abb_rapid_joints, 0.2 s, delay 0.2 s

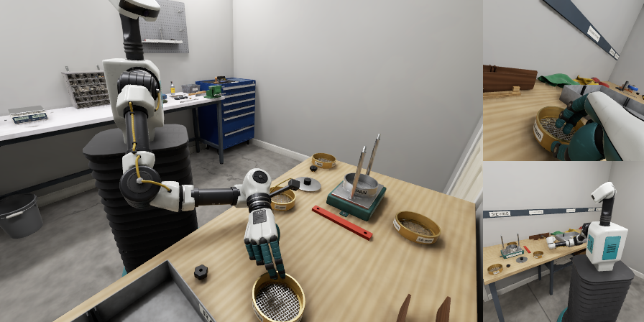R joints -5 50 89 -16 -97 125, 314 -684 44, 11 -56 -82, -46 -76 46, 18, tips 16 30 125, 24 65 125, 6 63 125, -10 40 66, -22 39 59. Torso joints 311. Base. Camera 140 -975 484, 25 86 -45, 96 -28 0
MoveAbsJ [-5.4,50.2,89.2,-16.0,-96.7,124.5], vmax, fine, tool0;
g_MoveTo 18.3;
Set_thumb [15.6,30.3,124.5];
Set_index [23.5,64.5,125.1];
Set_middle [5.9,62.7,125.3];
Set_ring [-9.6,40.3,66.0];
Set_little [-21.6,39.2,59.1];
Set_torso [310.7];
Set_base [0.0,0.0,0.0];

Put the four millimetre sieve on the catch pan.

MoveAbsJ [-4.2,47.2,86.1,-19.2,-94.2,124.5], vmax, fine, tool0;
g_MoveTo 4.5;
Set_thumb [14.9,38.0,124.6];
Set_index [23.6,57.8,125.1];
Set_middle [5.9,54.4,125.4];
Set_ring [-9.6,40.3,65.9];
Set_little [-21.0,38.9,58.3];
Set_base [0.1,0.0,0.0];
